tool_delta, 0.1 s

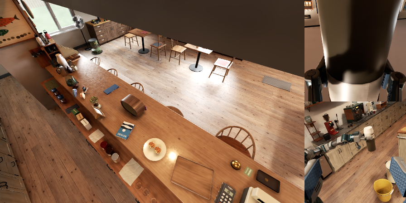R 2129 885 -1083, -100 7 -7, -5 22 97, 96. L 1555 1118 -1046, 21 0 98, -98 1 21, 62. Base. Camera 1383, -3 74 67, 100 4 0

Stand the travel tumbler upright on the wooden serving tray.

R500501501500500500500 L500501501500500500490 B490528487
